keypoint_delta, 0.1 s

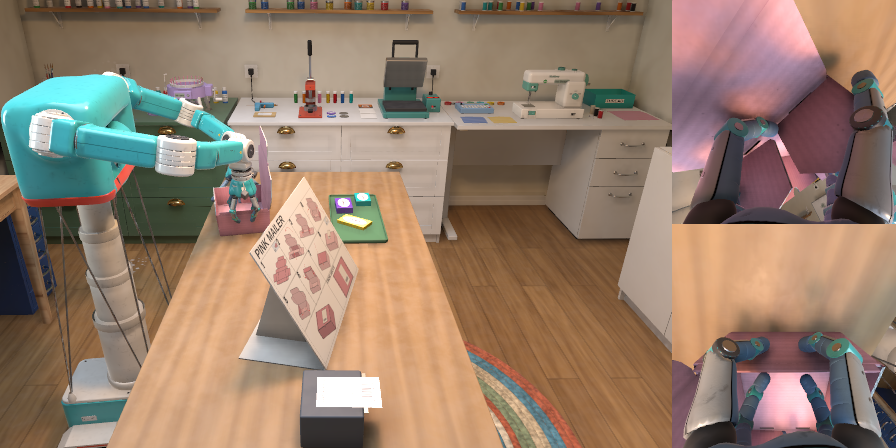R -278 718 1548, 0 100 -1, -85 1 53, 52, tips 0 -30 122, 30 0 122, 0 36 123, -32 0 122. L -326 750 1757, 15 78 -61, 97 -1 22, 126, tips 0 87 116, 18 0 119, 0 -92 112, -85 0 117. Base. Camera 773, 0 43 90, 100 -1 0

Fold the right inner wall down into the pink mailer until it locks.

R500501502497500504505500499t500502500i497499500m500499500r503499500 L499516500499498495499495496t500501498i522500505m500502502r500500500 B500500500
